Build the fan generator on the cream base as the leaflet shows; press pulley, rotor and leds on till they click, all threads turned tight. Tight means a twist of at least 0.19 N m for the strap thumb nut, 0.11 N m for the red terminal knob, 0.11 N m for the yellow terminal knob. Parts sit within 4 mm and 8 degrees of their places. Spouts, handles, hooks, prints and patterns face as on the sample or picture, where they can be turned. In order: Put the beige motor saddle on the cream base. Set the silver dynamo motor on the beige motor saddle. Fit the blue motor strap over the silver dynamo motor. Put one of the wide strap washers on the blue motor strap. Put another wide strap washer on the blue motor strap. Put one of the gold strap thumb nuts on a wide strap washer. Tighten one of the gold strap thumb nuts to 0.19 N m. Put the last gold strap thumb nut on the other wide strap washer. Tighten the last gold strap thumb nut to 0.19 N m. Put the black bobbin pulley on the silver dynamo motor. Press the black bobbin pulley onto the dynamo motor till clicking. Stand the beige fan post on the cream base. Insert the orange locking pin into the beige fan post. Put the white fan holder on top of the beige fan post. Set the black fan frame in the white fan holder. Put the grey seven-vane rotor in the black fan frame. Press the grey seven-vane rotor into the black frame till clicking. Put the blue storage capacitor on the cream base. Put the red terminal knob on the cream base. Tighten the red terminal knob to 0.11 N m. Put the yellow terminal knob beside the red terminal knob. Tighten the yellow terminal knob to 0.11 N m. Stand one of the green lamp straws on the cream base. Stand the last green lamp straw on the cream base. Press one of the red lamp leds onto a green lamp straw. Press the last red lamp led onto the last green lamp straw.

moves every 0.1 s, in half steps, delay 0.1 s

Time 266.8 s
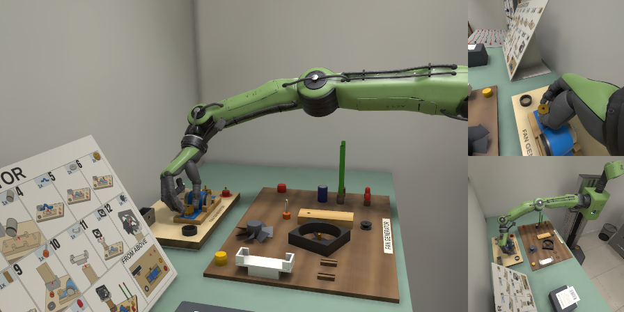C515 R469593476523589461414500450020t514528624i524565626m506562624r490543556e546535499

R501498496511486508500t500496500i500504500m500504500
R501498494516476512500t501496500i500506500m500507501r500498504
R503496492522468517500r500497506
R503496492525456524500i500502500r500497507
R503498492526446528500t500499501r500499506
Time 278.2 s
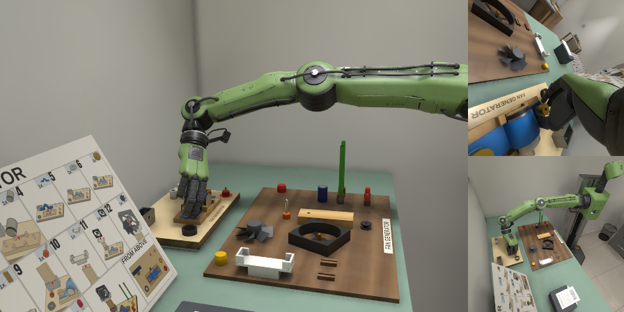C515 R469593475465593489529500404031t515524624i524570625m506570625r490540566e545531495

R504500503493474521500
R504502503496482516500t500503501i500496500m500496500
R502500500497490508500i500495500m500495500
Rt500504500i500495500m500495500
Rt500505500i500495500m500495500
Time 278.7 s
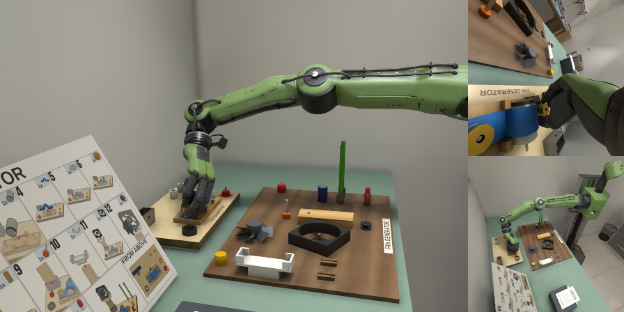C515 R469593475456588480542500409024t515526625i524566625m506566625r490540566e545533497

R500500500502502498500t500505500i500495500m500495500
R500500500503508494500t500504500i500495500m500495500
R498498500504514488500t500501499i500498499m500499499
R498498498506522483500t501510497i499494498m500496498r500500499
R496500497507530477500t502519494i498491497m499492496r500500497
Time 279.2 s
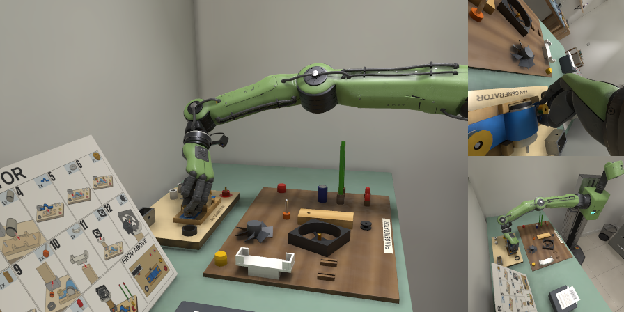C515 R469593475463592488531500405018t514530624i524563625m507562625r490540565e545532495

R496498497508542471500t503525491i498488496m499489495
R494496497507552467500t504523492i498488496r500500497
R494498497503558464500i498487496m500489496r500500497
R494498497499562465500
R494498499495564467500t503522492i498486495r500500497
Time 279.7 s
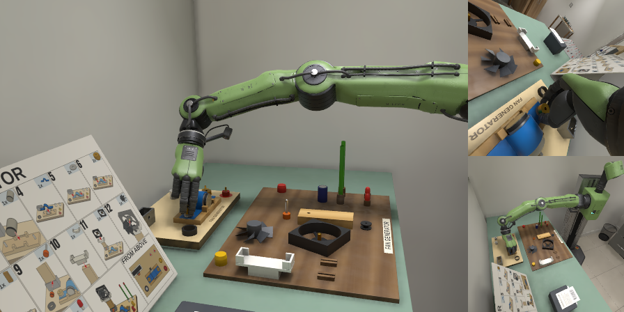C515 R469593475490600502483500401016t515531624i524563626m506561624r490540561e544530492

R496498501491564466500
R495500503486564468500r500501497
R495500505484562469500t503521493i498488496m499492497
R497500506480562469500t503523492i498487496m499491497r500501498
R497500508476558470500t503521493i498488496m500492497r500501498
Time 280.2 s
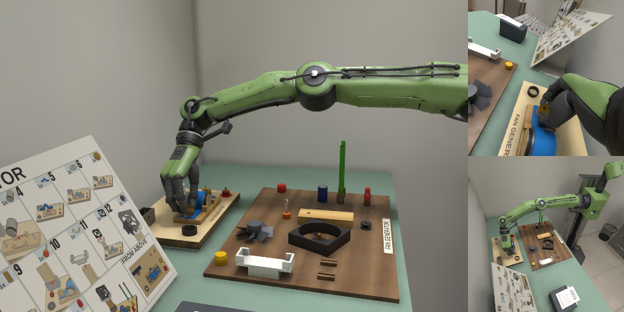C515 R469593476514598488437500422015t515531624i524562626m506560624r490541557e544531493

R499500508473552474500t503517494i498490496m500494498
R499502506475544478500r500501499
R499502504476534483500m500495498
R499500504482524487500
R502500502489512492500
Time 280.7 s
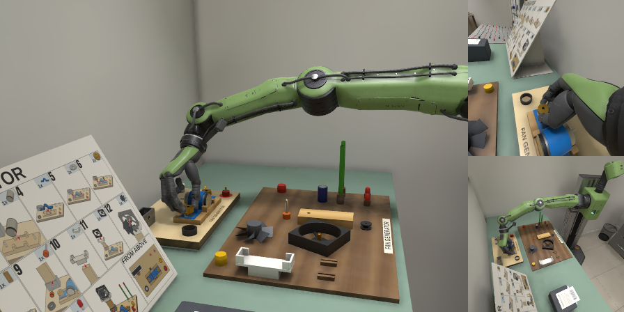C515 R468594476523589460413500450015t515531624i524563625m506560624r490543556e546535498

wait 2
R500500498500500500500
hold
Rt501509498i499495499m500498500
R502498500t500501500i500501500m500500501
R502498500500498500500t500499500i500502500m500502500
Rt500498500i500503500m500503500
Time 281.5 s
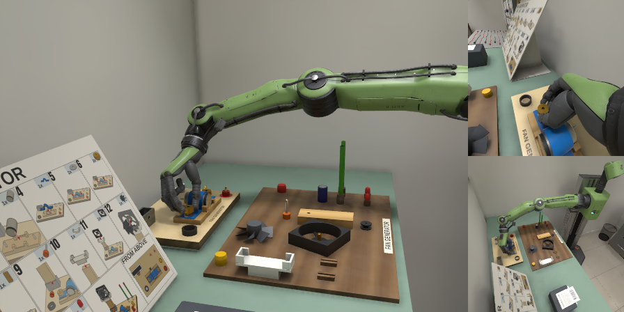C515 R468593476523589460413500450018t515529624i524564626m506561624r490543556e546535499

R502500498504496503500t500496500i500503500m500504500
R501498496509490505500t500494500i500505500m500506501r500499502
R501498494515482510500m500506501r500499505
R501496494520472515500m500505501r500499506
R503496494524462519500t500499500r500499506
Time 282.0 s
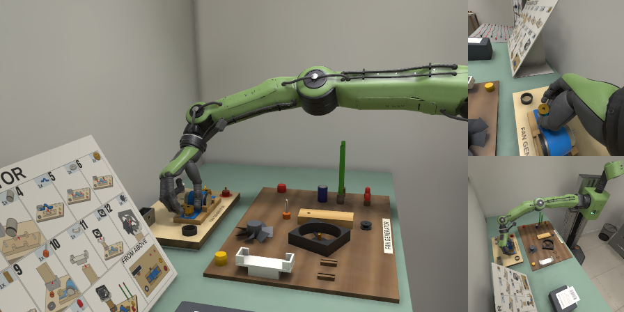C515 R469593476521594474422500437031t515523624i524570626m506569625r490541561e545533496

R503496492527450526500r500499505
R505498493526442530500r500499504
R505498493522436533500
R507498495518434533500
R506500497513434534500
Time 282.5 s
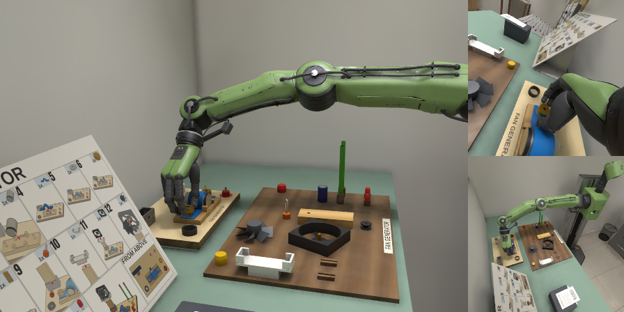C515 R469593475500600500466500406032t515523624i524570626m506570625r490540566e544530492

R508500499509434534500
R508500499505434535500
R508500501501438535500
R508500503497442534500
R508502503495448534500
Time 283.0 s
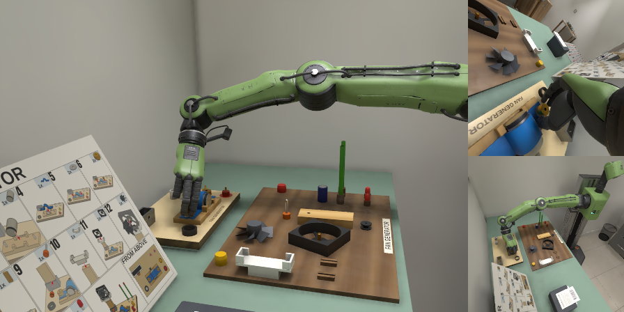C515 R469593475472596495516500401032t515523624i524570626m506570625r490540566e544530493

R506502503494458529500
R504502503493470523500
R504500503494478517500
R504500503496486512500t500505500i500494500m500495500
hold
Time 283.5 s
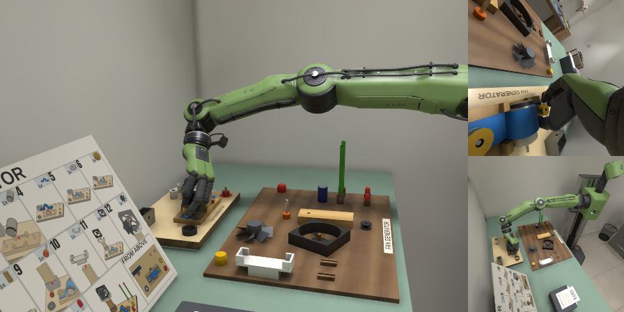C515 R470593476457588481542501409027t515525624i524567626m506568625r490540566e545532496

Rt500505500i500494500m500495500
Rt500504500i500494500m500495500
R500500498501504496500t500504500i500494500m500495500
R498500498503510492500t500499500i500499500m500495500
R496498497506518487500t501508498i499495498m500497498r500500499
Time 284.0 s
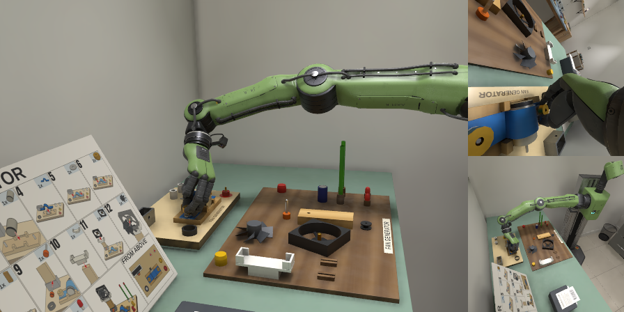C515 R470593475460590484538500407020t515528625i524563626m506562626r490540566e545532496

R496498497507526481500t502518494i498491496m500494496r500500497
R496498497508536475500t503525491i498487495m499490494
R494498497506548469500m499490496r500500497
R494496497505556466500i498487496m499489496r500500497
R494498497501560466500
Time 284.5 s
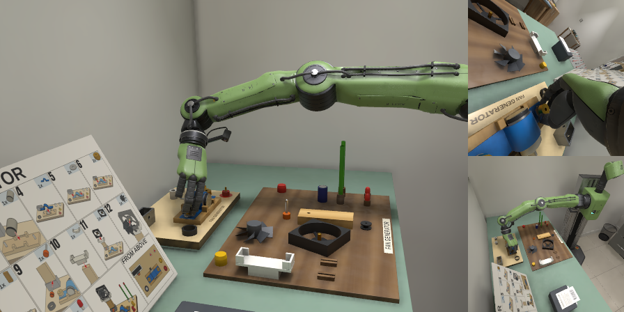C515 R469593475479598499505500400016t515531624i525562625m506562625r490540562e544530492

R494498499497562465500r500500497
R494498501493564467500
R494500503488564468500r500501497
R495500503486564468500
R495500505482562469500
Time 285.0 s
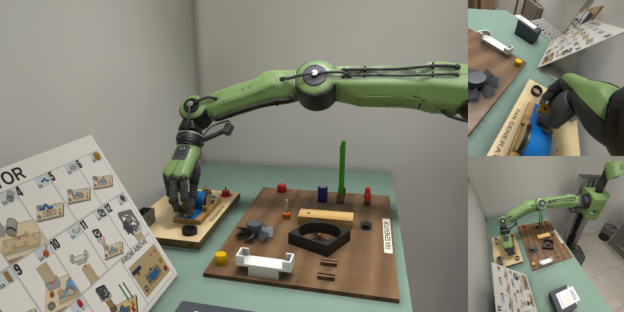C515 R469593476508600495451500413015t515531623i525561626m505561624r490541558e544530492

R495500505478560469500i496487495r500501499
R497500508474556472500
R497500508473548476500
R497502506475538480500m500492497r499501499
R499502506480528485500
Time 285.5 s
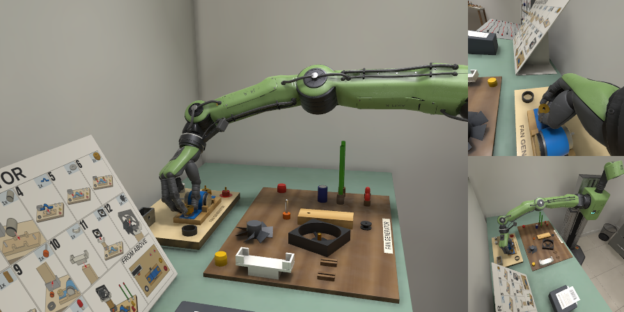C515 R469593476523591465416500446015t515531624i524562626m505560624r490543556e546534497

R499500504485518490500
R500500502493508495500
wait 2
Rt501512497i499493498m500497499
R500500500502498500500t501500500i501500500m500499500
Rt500499500i500502500m500501500
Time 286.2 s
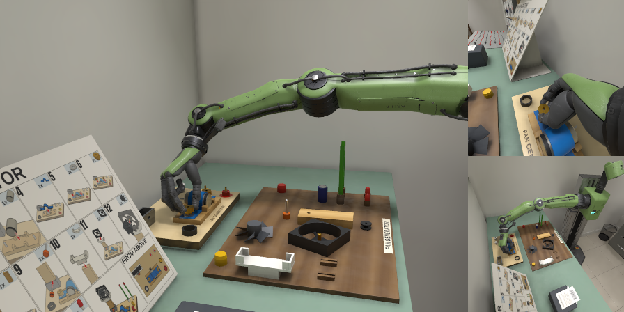C515 R469593476523589460413500450017t516529624i524562626m505560623r489543556e546535499

R502500500502496502500t500498500i499503500m500503500
R502500498505492505500t500497499i499504499m500504500
R501498496511486508500t499494500i499507500m500508501r500499502
R501498494518476513500t499496500i500507499m501508501r501498506
R501496494522468517500i500504500m501505502r501497507
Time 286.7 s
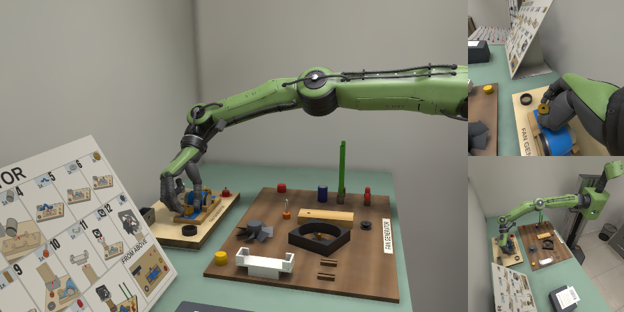C515 R469593476522592467417500444028t515525624i523569626m505567624r489542557e545533497

R503496492525456524500i501500500m501502501r500498506
R505498493526444528500i500499500r500500504
R507498493526438532500i500499500r500500503
R507498495520434533500e496492485
R507498495516432532500r500500501
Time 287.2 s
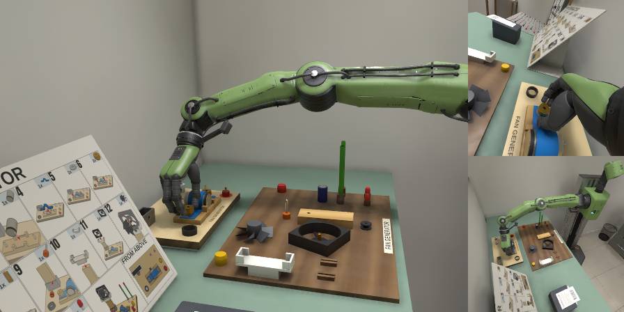C515 R469593475507600495450500413032t515523624i524571625m506570625r490540565e544529492

R506502499511434534500
R504498499507436533500
R508500501503438535500
R508500503499440536500
R508502503495444534500
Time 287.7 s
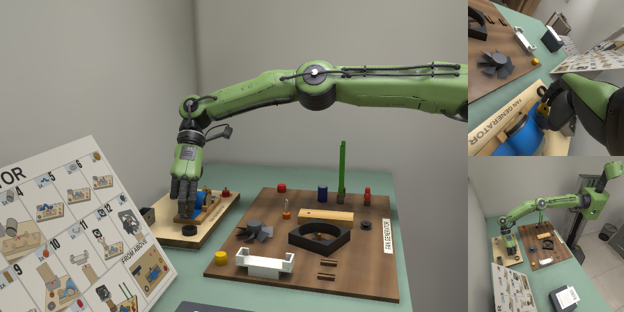C515 R469593475478597499506500400032t515523624i524571625m506570625r490540566e544530493

R508502503494454531500
R506502503492464525500
R504500503493474521500
R504500503494482515500t500503500i500496500m500496500
R502500500497490508500t500504500i500495500m500495500
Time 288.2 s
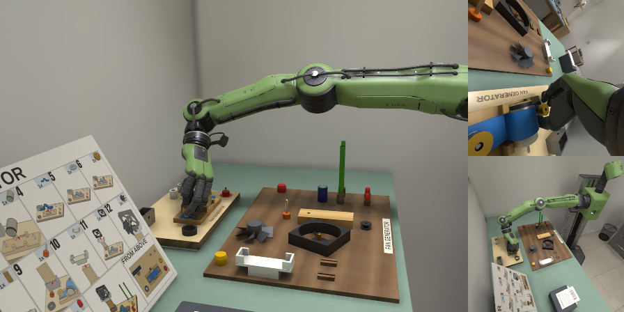C515 R469593476458589482540500408032t515524624i524571625m506570625r490540566e545533496

Ri500495500
Rt500503500i500495500m500495500
R500500500500504498500t500503500i500495500m500495500
R500500500503508494500i500499500m500495500
R498498500506512489500t500503501m500501500
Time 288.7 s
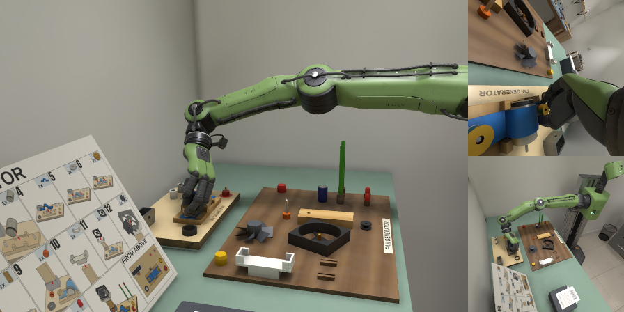C515 R470593475457588481541500409020t515528624i524564626m506563626r490540566e545533496

R496498499506522483500t500503500i499496499m500497499
R496498497507530477500t501511497i499491498m500493497r500500498
R496498497506542471500t502515495i498488497m500490496r500500497
R494498497507552467500t502516494
R494498497503558466500t503518494i498488496m499491496r500500497
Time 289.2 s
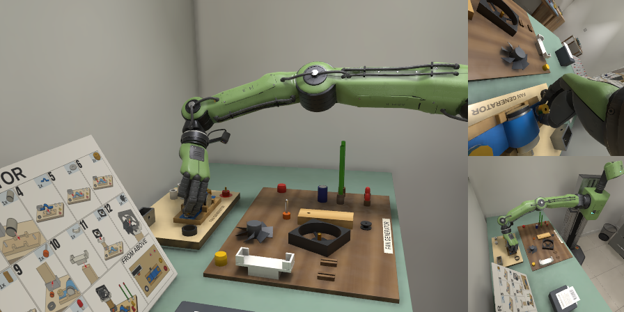C515 R469593475473596495515500401017t514531624i524563626m507562625r490540564e544530493

R494498499499562465500t503520493i498487496m499490496r500500497
R494498501495562467500t503517494i498488496m499492497
R494498501492562469500t503515495i498490496m500493497r500500497
R495498503488564468500t504517494i498488496m500493497
R495498505484564468500t503513496i499490497m500495498r500501497
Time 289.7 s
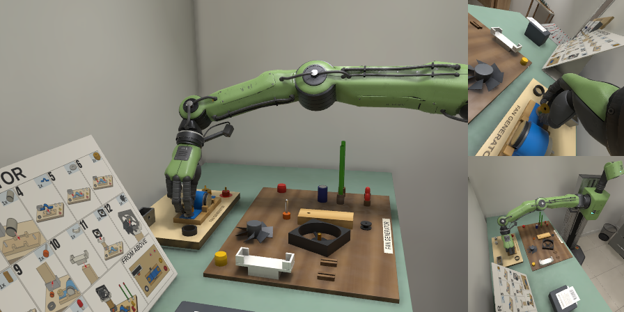C515 R469594475505600498456500410015t514531624i524563626m506560624r490540559e544530492

R497498506478562469500t504516495i499489497m500494498
R497500506476558470500t504518494i498488496m500492498r500501498
R499500506473552474500t504516495i498489496m500494498r500501499
R499500506475544478500t504515495r500501499
R499500506478532483500t503514496i498490497m499495499r500501499
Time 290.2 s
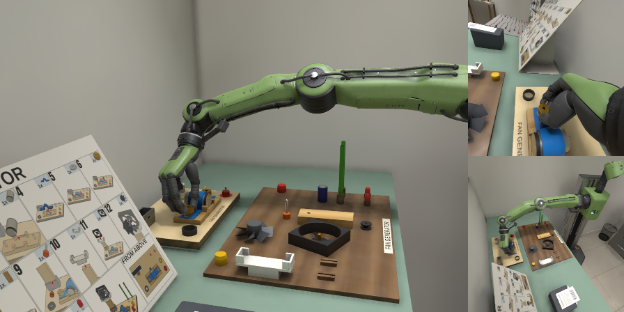C515 R468594476521594473421500438015t514531624i524562626m507560624r490542556e545533497

R501500504482524487500r500501499
R502500502489514492500
hold
hold
hold
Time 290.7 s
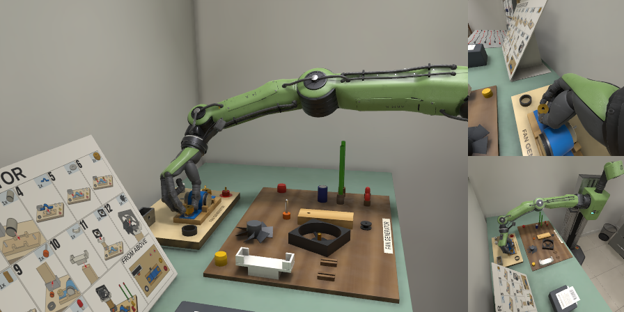C515 R468594476523589460413501451015t514531624i524562626m506560625r490543555e546535499

hold
hold
R502498498
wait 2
Rt502507498i499495498m500498499
R502498498500498500500t501500500i501500500m500499500
Rt500498500i500502500m500502500
R502500498502498502500t500497500i500503500m500503500
R503500496505492505500t500497500i499504500m500504500
R501498496511486508500t500494500i500507500m500508500r500499503
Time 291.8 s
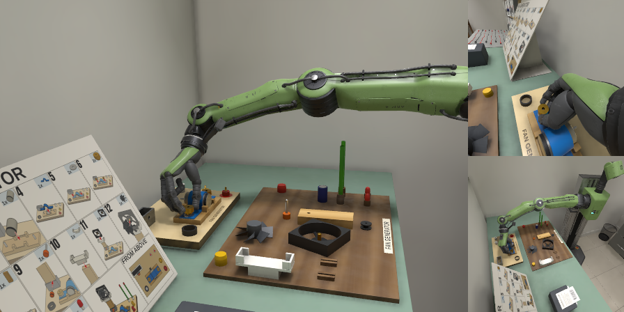C515 R469594476523589461414500449021t514528624i524565626m506563625r490543555e546535498

R501496494516478512500t501496500m500507500r500498506
R501496494522468517500i500503499r500497507
R503496492525456524500r500498506
R505496493526444528500m501501501r500500505
R505498493524438532500
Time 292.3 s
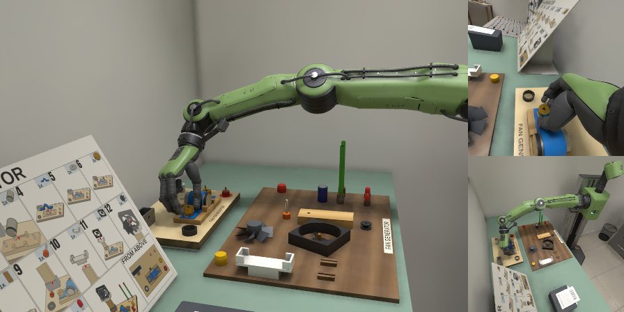C515 R469593475515598487436499423032t515523624i524571625m506570625r490540564e544531494

R505500495522434533500
R506500497515434534500r500500501
R508498497511434534500
R508500499507436533500
R508500501503436535500
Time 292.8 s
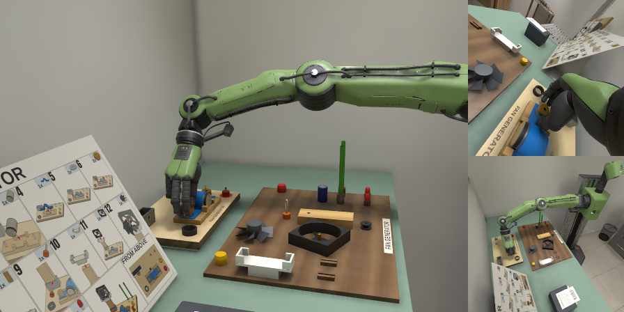C515 R469593475487599501490500401032t515523624i524571625m507571626r490540566e544530492

R508502503499440534500
R508500503495444534500
R506502503494454531500
R504502503492464527500
R504502503493474521500
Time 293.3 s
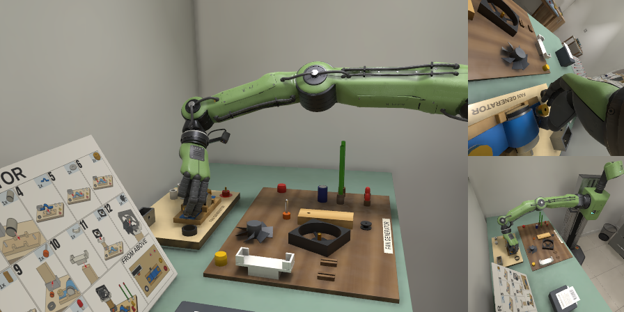C515 R469593475463592488532500405032t515523624i524571625m507571626r490540566e545532495

R504500503494482515500t500503501i500497501m500495500
Rm500494500
R500498500500498502500t500504500i500495500m500494499
Rt500505500i500493500m500494500
R500500500502502498500t500505500i500493500m500494500
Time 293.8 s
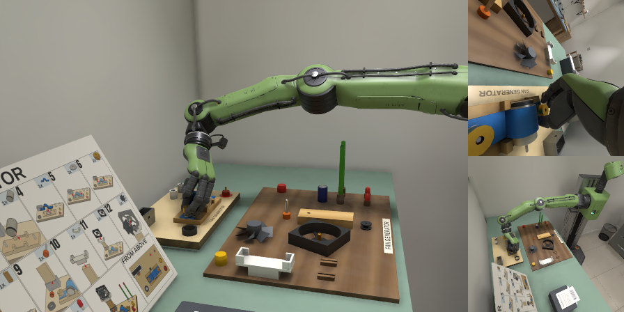C515 R470593475457588480542500409022t515527624i524566626m507564625r490540566e545533496

R500500498503508494500t500504500i500494500
R500498498504514488500t500504499i499497499m500497499
R498498498506522483500t501513496i498493498m499494497r500500498
R496498497507530477500t503522492i498490496m499490495r500500497
R496498497508542471500t504525491i498488495m499489494
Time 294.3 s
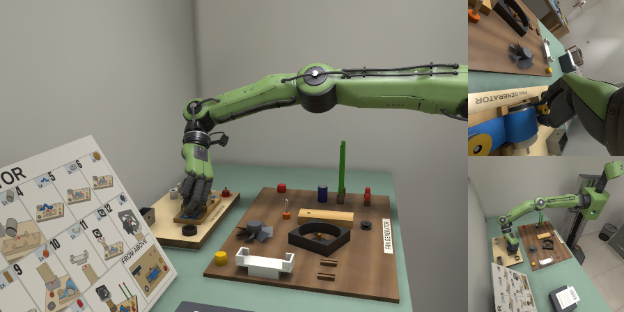C515 R469593475464593488531500405017t514530624i524562626m506561625r490540565e544531494

R496498497506550469500i498486495m499488494r500500497
R494496497503558466500m499488495r500500497
R494496497499562465500m500489496
R494498499495564467500r500500497
R496498501491564466500
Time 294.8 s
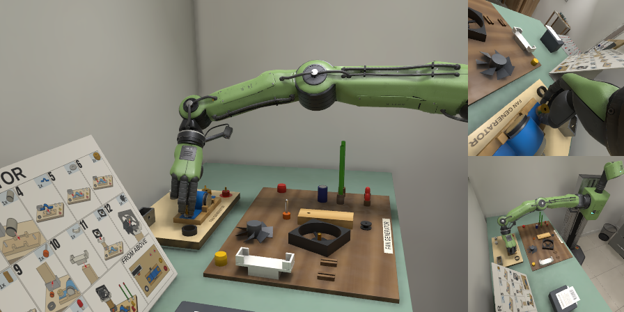C515 R469593475491600502483500401015t515530624i524562625m506560624r490540561e543530491

R497498504486564468500
R497500504484562469500t503524491r500501497
R497500506480560469500
R499500506476558470500
R499502506474552472500r500501499
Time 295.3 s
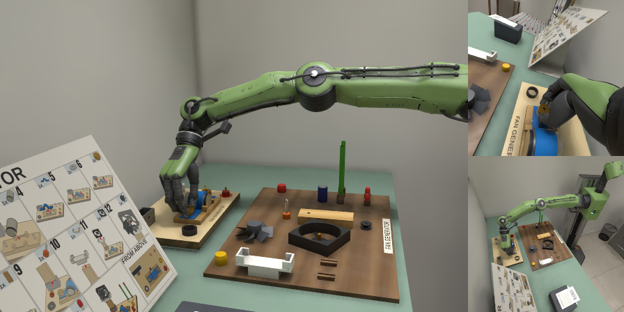C515 R469593476516598486434500425015t515531624i524562626m506560624r490541557e544532494

R499502506473544476500
R501502504476532483500
R502502502482524487500
R502500500489512492500
Rm499491497r500501500
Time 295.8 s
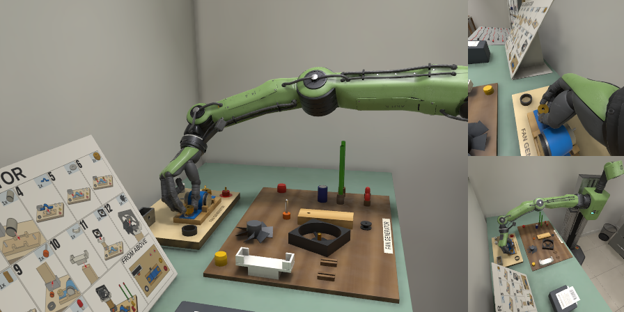C515 R468593476523589460413501450015t514531624i524562626m506559624r490542556e546535499

R502500498
R502500498500500500500
Rt503518494i498490497m500493498
Rt501506498i499497499m500498499
R502500498500498500500t500499500i500501500m500501500
Rt500498500i500502500m500502500
R502500498502498500500t500497500i500503500m500503500
R502498498505492505500t500496500i500504500m500504500
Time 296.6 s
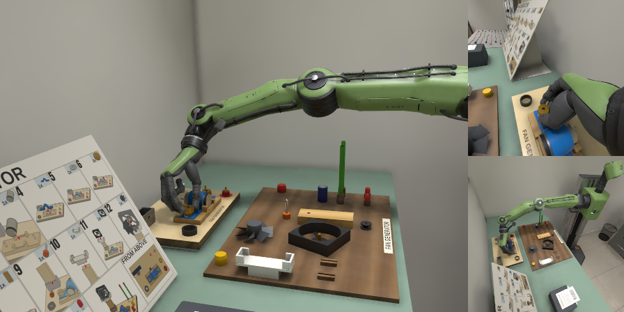C515 R469593476524589460413500450019t514528624i524564626m506562624r490543556e546535499

R501498496511486508500t501494500i500506500m500508501r500498504
R501496496518478513500t501496500m501508501r500499505
R501496494522468517500t501498500m501505501r500499505
R503496492525456524500r500499505
R505498493526446528500r500499505
